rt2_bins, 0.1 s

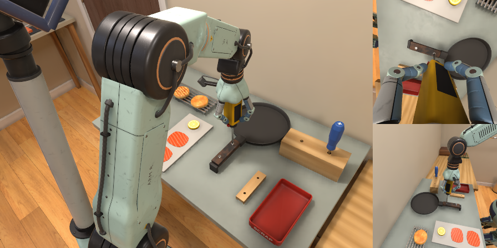R 400 174 176, 2 1 -100, 100 -1 2, 40, tips 0 -25 145, 26 15 145, -25 15 145. Base. Camera -15 -277 768, 34 62 -70, 81 -58 -12

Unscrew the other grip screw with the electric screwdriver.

0 128 128 129 128 128 128 211 128 128 128 128 128 128 128 128 128 128 128 128
